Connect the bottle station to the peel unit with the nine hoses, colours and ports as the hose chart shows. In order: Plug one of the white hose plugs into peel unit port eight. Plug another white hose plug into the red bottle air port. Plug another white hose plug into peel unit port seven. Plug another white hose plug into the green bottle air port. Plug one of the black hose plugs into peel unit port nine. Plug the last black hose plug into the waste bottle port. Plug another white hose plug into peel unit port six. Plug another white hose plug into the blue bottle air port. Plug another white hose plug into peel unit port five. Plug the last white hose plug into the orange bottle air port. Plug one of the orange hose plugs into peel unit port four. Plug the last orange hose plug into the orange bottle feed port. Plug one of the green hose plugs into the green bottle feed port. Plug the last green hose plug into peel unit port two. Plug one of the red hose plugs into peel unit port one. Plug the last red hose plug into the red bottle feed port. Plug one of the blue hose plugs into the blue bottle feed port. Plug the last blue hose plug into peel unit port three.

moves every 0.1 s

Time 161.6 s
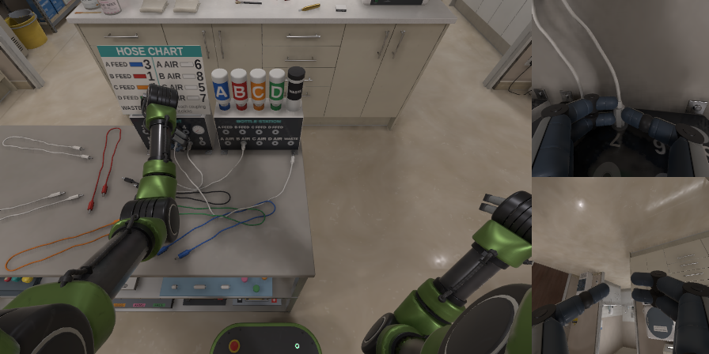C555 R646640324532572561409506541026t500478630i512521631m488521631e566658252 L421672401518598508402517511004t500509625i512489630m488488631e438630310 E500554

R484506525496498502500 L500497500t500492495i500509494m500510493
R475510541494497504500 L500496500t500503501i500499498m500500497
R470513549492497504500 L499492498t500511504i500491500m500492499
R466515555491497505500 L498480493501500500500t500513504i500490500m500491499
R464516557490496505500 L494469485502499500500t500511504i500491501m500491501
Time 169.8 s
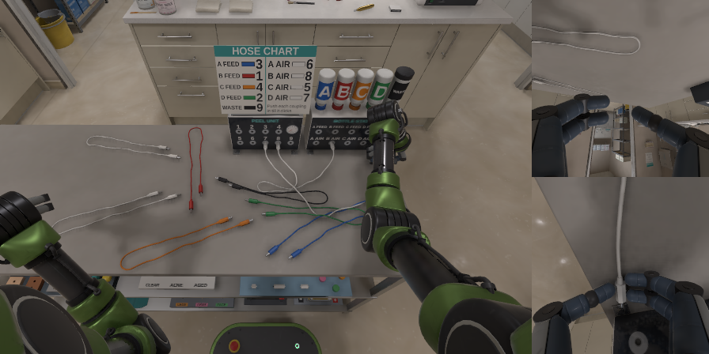C555 R602680392502600510402500518010t500486629i512513631m488513631e568634305 L354641325468572562409495459027t500522629i512479631m488479631e435658252 E500554

R500503499t500504501i500495500m500495500
Rt500499501i500498500m500501500
R500504499t500506496i500495497m500494497
R500505499t500513490i500490493m500489493
Rt500519486i500486491m500484490
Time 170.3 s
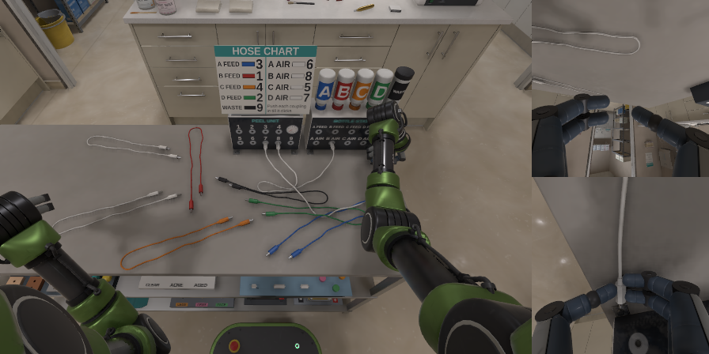C555 R603681393502600510402500518006t500488627i512511629m488512630e568634306 L354641325468572562409495459027t500522629i512479631m488479631e435658252 E500554

Ri500486492m500485491
Rt500516489
hold
R500500499
R500485499
R499468498
R494452498500497500500
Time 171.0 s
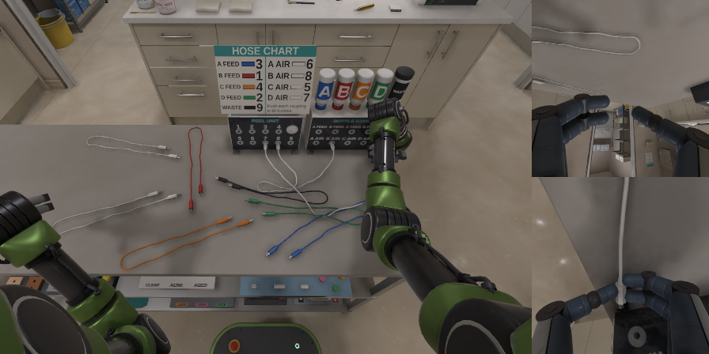C555 R602677392502600510402500518005t500489626i512510629m488512630e568634306 L354641325468572562409495459027t500522629i512479631m488479631e435658252 E500554

R486449495499493500500
R472462493498486500500
R463481492498481500500
R465504499498482500500
R474519507499487501500
